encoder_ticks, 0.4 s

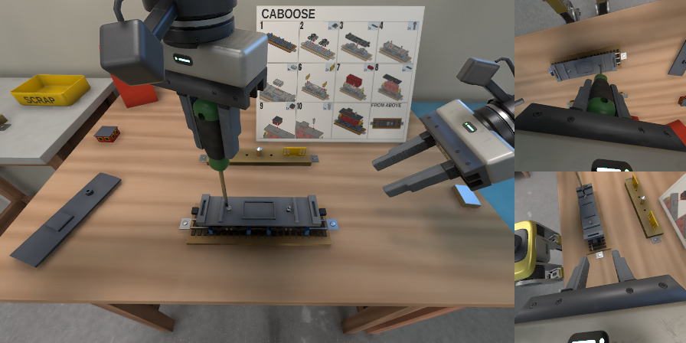R joints 20 57 -1 124 -73 92 -41, 340 -202 132, 3 71 -71, 100 -5 0, 43. L joints 109 25 -80 113 -68 100 -115, 328 50 209, 1 0 -100, 43 91 1, 32. Torso joints 455. Base. Head 0 48. Camera 119 0 387, 67 0 -74, 0 -100 0
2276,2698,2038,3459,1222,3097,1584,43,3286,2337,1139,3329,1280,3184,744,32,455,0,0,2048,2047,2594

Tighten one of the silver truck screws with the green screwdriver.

2276,2698,2037,3459,1222,3097,1584,43,3358,2345,1065,3325,1324,3126,1331,22,455,0,0,2048,2046,2593
